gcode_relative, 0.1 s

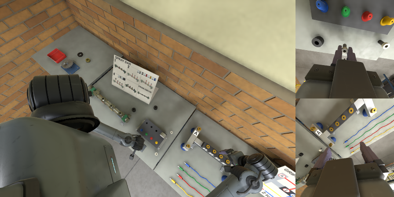R 562 -151 311, 0 0 -100, 0 -100 0, 94. L 147 123 62, 0 0 -100, 47 -88 0, 20. Base. Camera 183 55 1046, 15 37 -91, 92 -38 0

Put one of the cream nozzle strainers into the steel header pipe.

T2 G91 G1 X-11.3 Y19.2 Z6.8 A0.0 B0.0 C0.0 S9.9
